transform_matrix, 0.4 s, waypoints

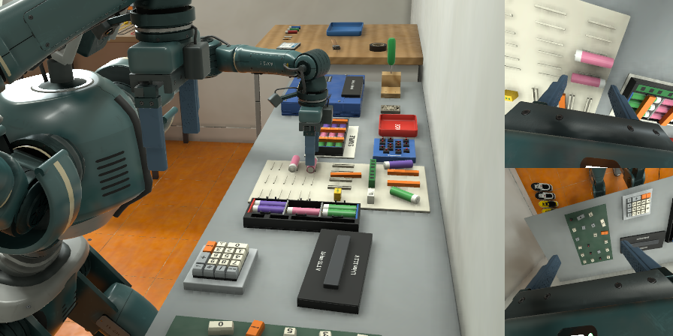R 319 -264 327, 0 0 -100, 0 100 0, 110. L 391 417 43, -1 1 -100, -1 100 1, 75. Base. Camera 564 -907 577, -21 89 -39, 98 22 -4
right matrix: -1.000 0.000 0.000 0.319 0.000 1.000 0.000 -0.264 0.000 0.000 -1.000 0.327; gripper: 0.110
left matrix: -1.000 -0.014 -0.007 0.391 -0.014 1.000 0.006 0.417 0.007 0.006 -1.000 0.043; gripper: 0.075
base: 0.000 0.000 0.000

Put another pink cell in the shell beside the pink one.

left matrix: -1.000 -0.014 -0.007 0.391 -0.014 1.000 0.005 0.416 0.006 0.005 -1.000 0.031; gripper: 0.035
